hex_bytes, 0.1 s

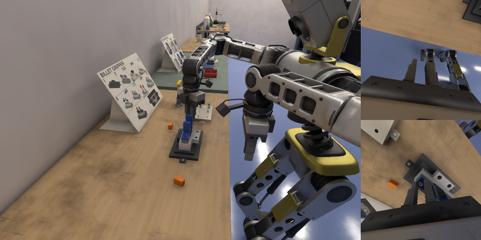R 40 414 780, 0 100 0, 67 0 -74, 16. L 185 355 465, 0 100 0, 18 0 98, 21. Base. Camera 507, 0 48 88, 100 0 0

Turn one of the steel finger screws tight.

800800800800800800D99800800800800800800CEA800800800
